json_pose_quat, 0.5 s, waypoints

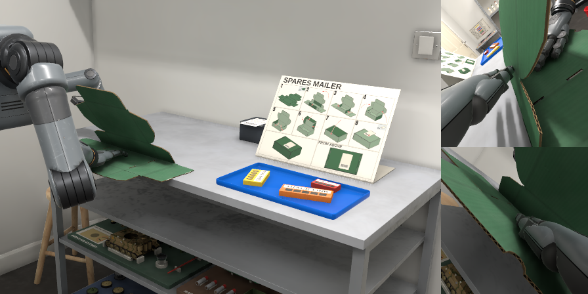R 406 -15 750, 38 12 -92, 85 33 40, 28, tips 55 104 74, 33 144 95, 6 154 100, -22 144 95. L 562 125 820, 0 -15 -99, 0 99 -15, 27, tips 57 -104 74, 33 -143 97, 6 -153 102, -22 -144 97. Base. Camera -569 -1278 1307, 75 60 -28, 63 -78 2
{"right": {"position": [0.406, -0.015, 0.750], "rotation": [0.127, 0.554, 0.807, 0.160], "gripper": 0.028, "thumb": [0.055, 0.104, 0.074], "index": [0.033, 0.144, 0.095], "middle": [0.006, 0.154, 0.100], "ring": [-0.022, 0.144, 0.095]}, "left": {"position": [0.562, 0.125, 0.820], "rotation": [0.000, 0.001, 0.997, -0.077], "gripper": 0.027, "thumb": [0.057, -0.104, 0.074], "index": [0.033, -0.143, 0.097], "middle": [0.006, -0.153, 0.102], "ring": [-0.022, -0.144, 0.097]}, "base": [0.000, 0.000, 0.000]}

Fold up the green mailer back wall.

{"right": {"position": [0.404, -0.017, 0.737], "rotation": [0.113, 0.556, 0.812, 0.136], "gripper": 0.013, "thumb": [0.057, 0.104, 0.074], "index": [0.032, 0.133, 0.106], "middle": [0.006, 0.143, 0.112], "ring": [-0.021, 0.141, 0.101]}, "left": {"position": [0.558, 0.126, 0.804], "rotation": [0.000, 0.004, 0.997, -0.074], "gripper": 0.028, "thumb": [0.059, -0.103, 0.073], "ring": [-0.022, -0.143, 0.097]}}
